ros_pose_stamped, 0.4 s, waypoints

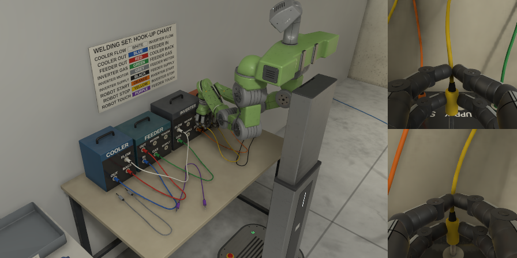R 545 -186 64, 0 0 -100, 1 100 0, 0, tips 18 -3 146, 18 6 147, -18 12 146, -18 -13 145. L 496 -11 161, 0 0 -100, 1 100 0, 0, tips 18 7 147, 18 -8 147, -18 -13 146, -18 12 145. Base. Camera -604 1327 1227, 56 -63 -53, -75 -66 1
right_pose: {position: {x: 0.5446, y: -0.1858, z: 0.0644}, orientation: {x: -0.003, y: -1.000, z: 0.000, w: 0.001}}
right_gripper: {position: 0.0000}
right_thumb: {thumb_x: 0.0185, thumb_y: -0.0034, thumb_z: 0.1459}
right_index: {index_x: 0.0184, index_y: 0.0064, index_z: 0.1473}
right_middle: {middle_x: -0.0184, middle_y: 0.0124, middle_z: 0.1458}
right_ring: {ring_x: -0.0184, ring_y: -0.0126, ring_z: 0.1454}
left_pose: {position: {x: 0.4963, y: -0.0112, z: 0.1609}, orientation: {x: -0.003, y: -1.000, z: 0.000, w: 0.002}}
left_gripper: {position: 0.0000}
left_thumb: {thumb_x: 0.0185, thumb_y: 0.0066, thumb_z: 0.1471}
left_index: {index_x: 0.0184, index_y: -0.0085, index_z: 0.1465}
left_middle: {middle_x: -0.0184, middle_y: -0.0126, middle_z: 0.1457}
left_ring: {ring_x: -0.0184, ring_y: 0.0123, ring_z: 0.1452}
base: {forward: 0.0000, left: 0.0000, turn_left: 0.000}

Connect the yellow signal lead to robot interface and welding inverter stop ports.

right_pose: {position: {x: 0.5559, y: -0.1866, z: 0.0684}, orientation: {x: -0.003, y: -1.000, z: 0.000, w: -0.002}}
right_thumb: {thumb_x: 0.0183, thumb_y: 0.0243, thumb_z: 0.1272}
right_index: {index_x: 0.0184, index_y: -0.0335, index_z: 0.1172}
right_middle: {middle_x: -0.0184, middle_y: -0.0262, middle_z: 0.1204}
right_ring: {ring_x: -0.0184, ring_y: 0.0253, ring_z: 0.1215}
left_pose: {position: {x: 0.4957, y: -0.0113, z: 0.1613}, orientation: {x: -0.003, y: -1.000, z: 0.000, w: 0.002}}
left_thumb: {thumb_x: 0.0182, thumb_y: -0.0228, thumb_z: 0.1275}
left_index: {index_x: 0.0184, index_y: 0.0320, index_z: 0.1177}
left_middle: {middle_x: -0.0184, middle_y: 0.0250, middle_z: 0.1212}
left_ring: {ring_x: -0.0184, ring_y: -0.0245, ring_z: 0.1223}
base: {forward: -0.0001, left: 0.0000, turn_left: 0.000}
